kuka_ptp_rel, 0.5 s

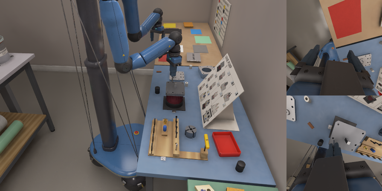R joints -30 -1 114 0 -113 0, 372 -46 1012, 0 -1 -100, 50 -87 0, 7. L joints 62 -1 112 0 -111 0, 240 517 1002, 0 0 -100, 88 -47 0, 94. Torso joints 845. Base. Camera 344 -1159 1650, -11 80 -59, 99 12 -3

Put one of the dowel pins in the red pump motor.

R: PTP_REL {A1 -0.02, A2 0.46, A3 -0.98, A4 0.31, A5 0.48, A6 -0.20}
R: GRIP(0.0)
L: PTP_REL {A1 -0.05, A2 0.13, A3 -0.23, A4 -0.02, A5 0.05, A6 0.05}
